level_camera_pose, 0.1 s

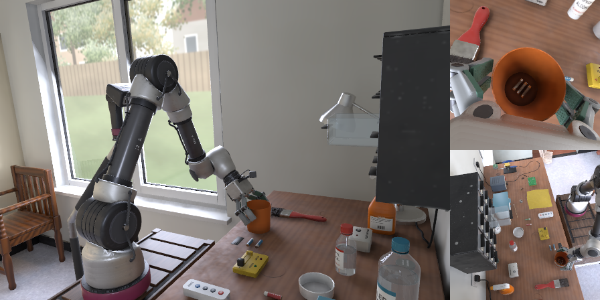R 96 464 1059, 56 76 -34, -53 1 -85, 112. Camera 1395, -1 21 98, 100 5 0
R524616515556576466447501415112

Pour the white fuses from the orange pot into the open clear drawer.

R524616515556576466447501415076
